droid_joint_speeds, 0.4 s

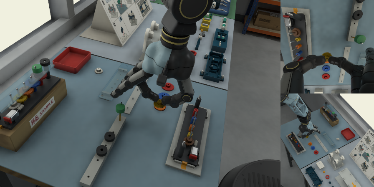R joints -2 40 12 117 -21 23 34, 634 119 70, 4 0 -100, 100 -6 4, 6, tips 0 -17 158, 30 114 165, 0 13 160, -30 110 168. Torso joints 528. Camera 595 589 502, 15 -74 -66, -96 -26 8

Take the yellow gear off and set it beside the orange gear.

[-0.07, 0.18, -0.10, -0.04, -0.04, -0.16, 0.03, 1.00, 0.000, 0.000, 0.000, 0.000, -0.004, 0.003, 0.000, 0.000, 0.000, 0.000, 0.000, 0.000, 0.000]
